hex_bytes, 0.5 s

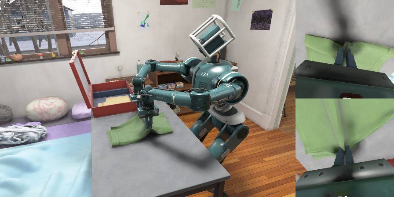R -81 588 1143, 0 100 1, -96 0 -28, 7. L -21 588 936, 0 100 0, -96 0 -27, 10. Base. Camera 666, -2 40 92, 100 5 0

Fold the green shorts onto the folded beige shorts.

7FA7F96E7800800800F5F8047FC6E5800800800F19800800800
